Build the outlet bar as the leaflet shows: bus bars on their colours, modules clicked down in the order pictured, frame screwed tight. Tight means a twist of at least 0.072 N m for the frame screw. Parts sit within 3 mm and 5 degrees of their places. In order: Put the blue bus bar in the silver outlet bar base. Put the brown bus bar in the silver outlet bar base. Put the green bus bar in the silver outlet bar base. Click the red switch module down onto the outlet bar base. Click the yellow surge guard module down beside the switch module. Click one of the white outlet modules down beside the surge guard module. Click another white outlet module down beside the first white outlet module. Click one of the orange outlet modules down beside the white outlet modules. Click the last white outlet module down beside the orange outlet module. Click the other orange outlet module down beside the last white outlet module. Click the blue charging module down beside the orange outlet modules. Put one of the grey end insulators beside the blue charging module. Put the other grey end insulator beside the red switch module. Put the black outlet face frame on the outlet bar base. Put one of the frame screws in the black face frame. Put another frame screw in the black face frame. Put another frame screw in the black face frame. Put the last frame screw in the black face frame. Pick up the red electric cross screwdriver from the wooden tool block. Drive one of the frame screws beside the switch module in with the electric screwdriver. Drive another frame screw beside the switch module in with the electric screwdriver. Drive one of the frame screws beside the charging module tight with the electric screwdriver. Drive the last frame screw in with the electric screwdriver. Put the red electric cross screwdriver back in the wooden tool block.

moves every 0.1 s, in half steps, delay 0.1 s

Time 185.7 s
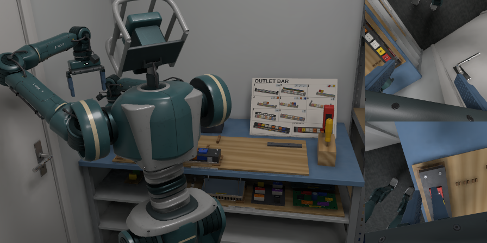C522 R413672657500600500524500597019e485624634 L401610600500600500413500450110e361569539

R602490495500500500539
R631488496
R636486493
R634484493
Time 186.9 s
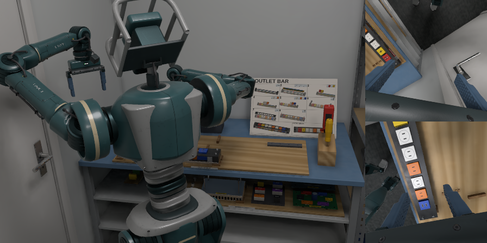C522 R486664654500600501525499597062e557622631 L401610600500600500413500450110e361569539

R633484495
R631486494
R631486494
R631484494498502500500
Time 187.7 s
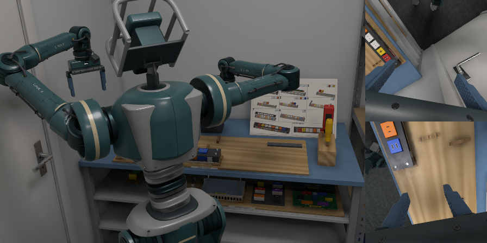C522 R546658652500600500526500597062e591602588 L401610600500600500413500450110e361569539

R631486494e514482436
R631484496e510486445
R633484497e507490456
R633484497
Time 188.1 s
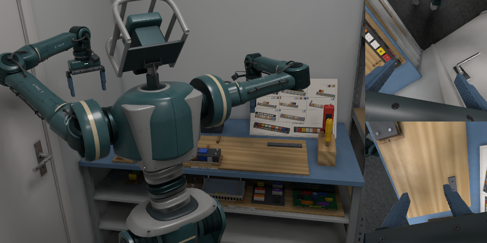C522 R574654650500600500526500597062e593599576 L401610600500600500413500450110e361569539

R633486495500502498500
R631488494
R631486494
R631488490e499508510
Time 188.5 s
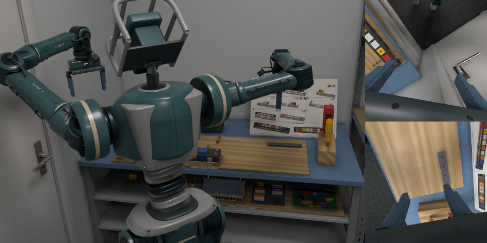C522 R602651649500600500526500596062e594598574 L401610600500600500413500450110e361569539

R627490487
R615494484
R601498482
R584500484
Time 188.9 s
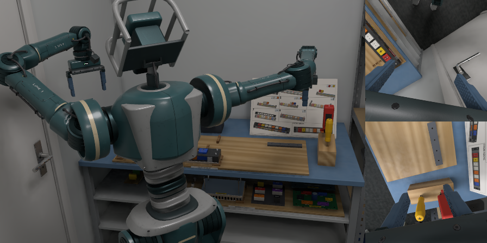C522 R627650645499600500527500596062e593599579 L401610600500600500413500450110e361569539

R565500488
R537500493
hold
hold
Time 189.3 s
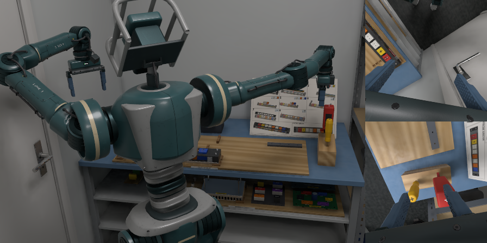C522 R639650643499600500526500596062e592600584 L401610600500600500413500450110e361569539

hold
hold
B500495500
B500487500
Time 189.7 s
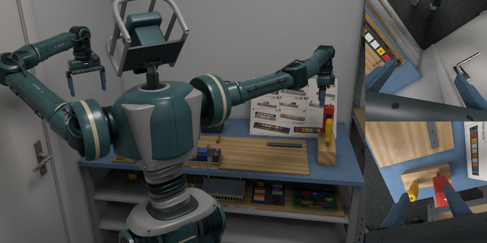C522 R639649643500600500526500596062e593600584 L401610600500600500413500450110e361569539

B500478500
B500475500
B500477500
B500483500
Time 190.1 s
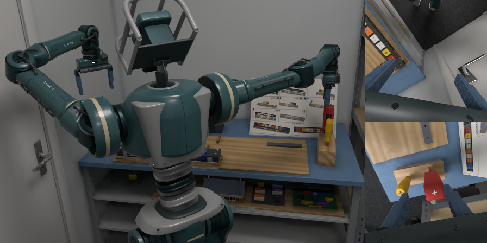C522 R648650648500600500526500596062e601600588 L410610605499600500413499450110e369569544

hold
hold
hold
hold
